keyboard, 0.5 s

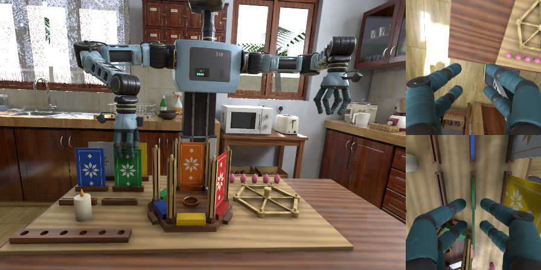R -240 203 642, 0 100 -3, -6 3 100, 18, tips 19 -17 131, 19 17 131, -19 17 131, -19 -17 131. L 469 43 746, 0 100 0, -97 0 -23, 32, tips 19 24 131, 19 -24 131, -19 -24 131, -19 24 131. Base. Camera 347, 1 20 98, 100 -4 0

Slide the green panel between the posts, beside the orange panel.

R> f1 x11 thumb 0 5 1 index 0 -7 0 middle 0 -7 0 ring 0 8 0
